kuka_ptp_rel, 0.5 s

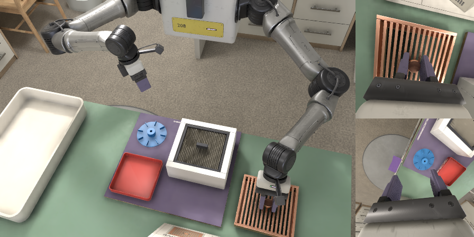R joints 88 40 -70 121 -80 94 -49, 424 -111 230, 2 22 -97, 76 64 16, 66. L joints 65 49 -67 80 -121 64 31, 677 378 43, 50 0 -86, 1 -100 0, 27. Torso joints 300. Base. Camera 1107 296 1062, -54 -23 -81, -29 95 -8

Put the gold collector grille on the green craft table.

L: PTP_REL {A1 -0.04, A2 -0.02, A3 0.00, A4 0.00, A5 -0.09, A6 -0.05, A7 0.15}
L: GRIP(49.7)
